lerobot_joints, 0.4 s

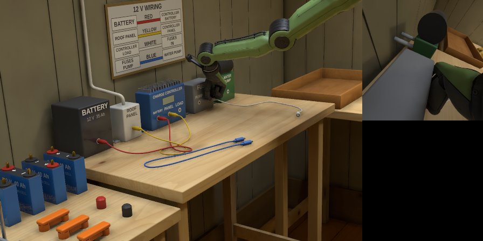R joints 39 37 35 -87 123, 464 -602 29, 24 -5 -97, -81 -56 -18, 0, tips 12 38 104, 18 59 108, 7 45 62, -10 43 56. Torso joints 786. Base. Camera 1054 1364 530, -22 -94 -27, -97 25 -6
{"j1.pos": 39.0, "j2.pos": 37.0, "j3.pos": 35.2, "j4.pos": -86.8, "j5.pos": 122.7, "grip.pos": 0, "thumb_x.pos": 12.4, "thumb_y.pos": 38.0, "thumb_z.pos": 104.0, "index_x.pos": 18.5, "index_y.pos": 58.6, "index_z.pos": 107.5, "middle_x.pos": 6.7, "middle_y.pos": 45.3, "middle_z.pos": 62.2, "ring_x.pos": -9.9, "ring_y.pos": 42.9, "ring_z.pos": 55.8, "t1.pos": 786.3, "forward.pos": 0.0, "left.pos": 0.0, "turn_left.pos": 0.0}

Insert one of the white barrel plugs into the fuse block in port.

{"j1.pos": 37.2, "j2.pos": 37.1, "j3.pos": 38.6, "j4.pos": -87.9, "j5.pos": 122.8, "grip.pos": 0, "thumb_x.pos": 20.8, "thumb_y.pos": 58.7, "thumb_z.pos": 89.0, "index_x.pos": 23.4, "index_y.pos": 34.6, "index_z.pos": 89.5, "middle_x.pos": 6.7, "middle_y.pos": 45.4, "middle_z.pos": 62.1, "ring_x.pos": -9.9, "ring_y.pos": 42.5, "ring_z.pos": 55.8, "t1.pos": 786.3, "forward.pos": 0.2, "left.pos": 0.0, "turn_left.pos": 0.1}
